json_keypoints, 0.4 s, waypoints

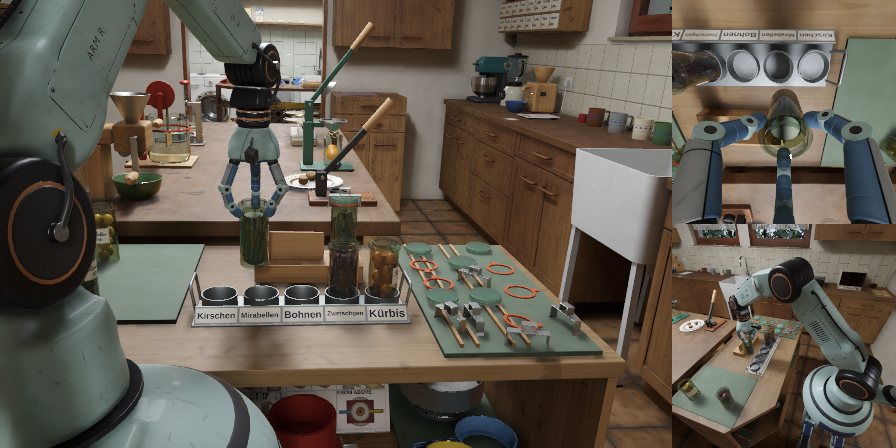R -211 -550 176, 0 -1 -100, 87 -50 1, 49, tips 0 -31 146, 28 16 146, -29 17 146. Base. Camera -261 451 465, -10 -95 -30, -100 9 3
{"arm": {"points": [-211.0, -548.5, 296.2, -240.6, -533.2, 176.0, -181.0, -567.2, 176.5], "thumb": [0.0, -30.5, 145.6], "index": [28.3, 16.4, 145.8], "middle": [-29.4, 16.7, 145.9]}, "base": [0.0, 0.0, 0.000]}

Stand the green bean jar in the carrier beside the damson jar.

{"arm": {"points": [-289.7, -494.5, 286.5, -312.7, -482.5, 166.3, -265.6, -509.4, 166.8], "thumb": [0.0, -16.7, 140.8], "index": [10.1, 5.9, 138.7], "middle": [-10.4, 5.8, 138.6]}, "base": [0.1, 0.0, 0.000]}
